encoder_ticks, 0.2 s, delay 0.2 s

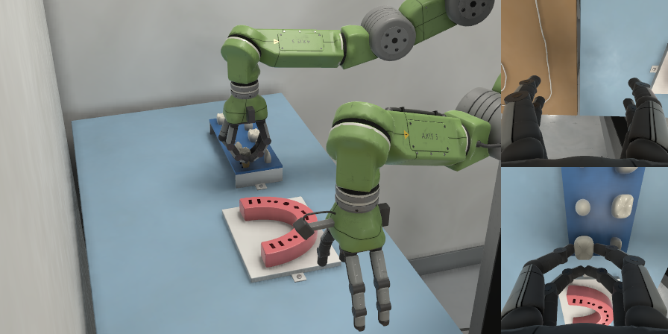R joints -2 -12 67 40 141 117 -45, 513 -181 898, 0 1 -100, -99 -14 0, 24, tips 18 -20 146, 18 20 146, -18 6 142, -18 -7 142. L joints 30 -20 74 57 58 -145 126, 426 397 988, 0 0 -100, 14 -99 0, 126, tips 18 74 147, 18 -74 147, -18 -74 147, -18 74 147. Torso joints 803. Base. Camera 666 1193 1677, -10 -86 -51, -99 13 -2
2025,1910,2814,2505,3654,3377,1533,24,18,-20,146,18,20,146,-18,6,142,-18,-7,142,2390,1821,2894,2699,2707,395,3481,126,18,74,147,18,-74,147,-18,-74,147,-18,74,147,803,0,0,2048

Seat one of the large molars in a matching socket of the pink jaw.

2009,1877,2911,2491,3610,3454,1354,9,18,-7,142,18,1,140,-18,2,140,-18,-3,140,2390,1821,2893,2698,2706,395,3481,126,18,74,147,18,-74,147,-18,-74,147,-18,74,147,803,0,0,2048
